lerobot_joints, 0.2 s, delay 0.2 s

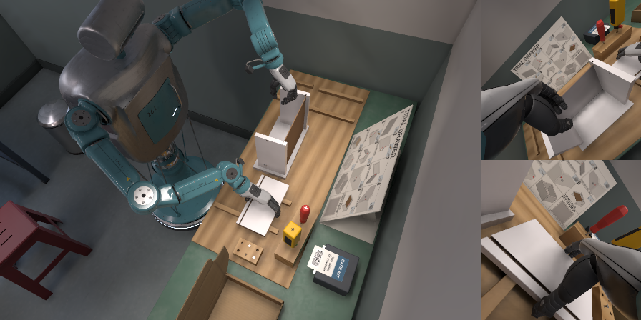R joints 73 25 -87 81 29 -64 68, 610 -127 35, 6 -9 -99, 100 3 6, 96, tips 22 -16 121, 22 111 121, 3 109 123. L joints 121 40 -106 96 -92 71 -126, 548 185 281, -20 -2 -98, -98 5 20, 20, tips 16 -29 124, 22 -64 125, 4 -64 125. Torso joints 305. Base. Camera 866 -537 1172, -32 42 -85, 89 45 -11
{"right_j1.pos": 72.9, "right_j2.pos": 25.0, "right_j3.pos": -87.5, "right_j4.pos": 80.9, "right_j5.pos": 29.2, "right_j6.pos": -63.6, "right_j7.pos": 67.6, "right_grip.pos": 100, "right_thumb_x.pos": 21.8, "right_thumb_y.pos": -15.8, "right_thumb_z.pos": 121.2, "right_index_x.pos": 21.7, "right_index_y.pos": 110.8, "right_index_z.pos": 120.5, "right_middle_x.pos": 3.0, "right_middle_y.pos": 109.1, "right_middle_z.pos": 122.5, "left_j1.pos": 120.5, "left_j2.pos": 40.4, "left_j3.pos": -105.8, "left_j4.pos": 96.1, "left_j5.pos": -92.0, "left_j6.pos": 71.1, "left_j7.pos": -125.7, "left_grip.pos": 21, "left_thumb_x.pos": 15.5, "left_thumb_y.pos": -28.9, "left_thumb_z.pos": 124.1, "left_index_x.pos": 21.6, "left_index_y.pos": -63.7, "left_index_z.pos": 125.1, "left_middle_x.pos": 4.1, "left_middle_y.pos": -64.4, "left_middle_z.pos": 124.7, "t1.pos": 305.4, "forward.pos": 0.0, "left.pos": 0.0, "turn_left.pos": 0.0}

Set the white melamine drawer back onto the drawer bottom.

{"right_j1.pos": 76.0, "right_j2.pos": 26.1, "right_j3.pos": -87.4, "right_j4.pos": 83.7, "right_j5.pos": 32.7, "right_j6.pos": -66.0, "right_j7.pos": 66.8, "right_grip.pos": 100, "right_thumb_x.pos": 19.4, "right_thumb_y.pos": 16.5, "right_thumb_z.pos": 125.0, "right_index_x.pos": 22.0, "right_index_y.pos": 86.4, "right_index_z.pos": 126.0, "right_middle_x.pos": 3.8, "right_middle_y.pos": 85.4, "right_middle_z.pos": 123.4, "left_j1.pos": 120.5, "left_j2.pos": 40.4, "left_j3.pos": -105.8, "left_j4.pos": 96.1, "left_j5.pos": -92.0, "left_j6.pos": 71.0, "left_j7.pos": -125.7, "left_grip.pos": 20, "left_thumb_x.pos": 15.5, "left_thumb_y.pos": -28.2, "left_thumb_z.pos": 124.2, "left_index_x.pos": 21.6, "left_index_y.pos": -63.6, "left_index_z.pos": 125.1, "left_middle_x.pos": 4.1, "left_middle_y.pos": -63.6, "left_middle_z.pos": 124.8, "t1.pos": 305.9, "forward.pos": 0.0, "left.pos": 0.0, "turn_left.pos": 0.0}
